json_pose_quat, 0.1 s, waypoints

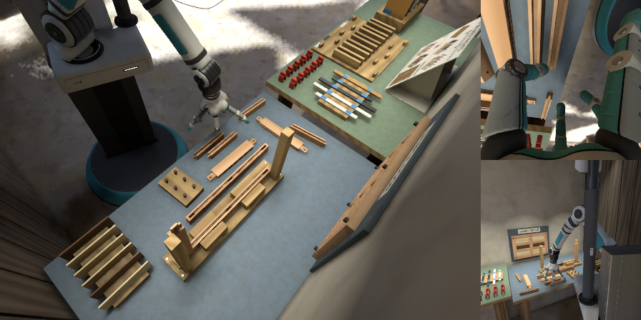R 403 369 94, -5 14 -99, -93 35 9, 73, tips 0 -45 147, 111 -35 131, 26 36 146, -26 36 146, -113 -36 129. Base. Camera 1062 98 934, -46 27 -85, 44 90 5
{"arm": {"position": [0.403, 0.369, 0.094], "rotation": [0.022, -0.566, 0.821, 0.073], "gripper": 0.073, "thumb": [0.000, -0.045, 0.147], "index": [0.111, -0.035, 0.131], "middle": [0.026, 0.036, 0.146], "ring": [-0.026, 0.036, 0.146], "little": [-0.113, -0.036, 0.129]}, "base": [0.000, 0.000, 0.000]}

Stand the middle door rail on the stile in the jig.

{"arm": {"position": [0.406, 0.370, 0.094], "rotation": [0.021, -0.566, 0.821, 0.073], "index": [0.114, -0.037, 0.128]}, "base": [-0.001, 0.000, 0.000]}
